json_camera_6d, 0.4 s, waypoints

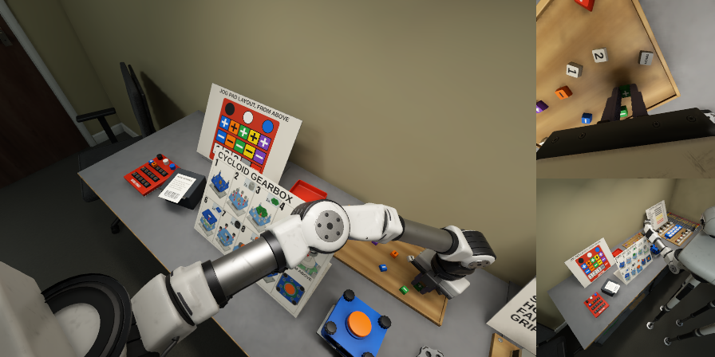R 432 304 686, -3 68 73, 52 64 -57, 17. Base. Camera 727, 2 -67 -74
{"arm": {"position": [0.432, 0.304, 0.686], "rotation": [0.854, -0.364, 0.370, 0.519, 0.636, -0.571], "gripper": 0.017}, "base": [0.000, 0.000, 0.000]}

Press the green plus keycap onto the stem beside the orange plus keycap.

{"arm": {"position": [0.391, 0.234, 0.659], "rotation": [0.845, -0.378, 0.378, 0.534, 0.630, -0.564], "gripper": 0.009}, "base": [0.000, 0.000, 0.000]}
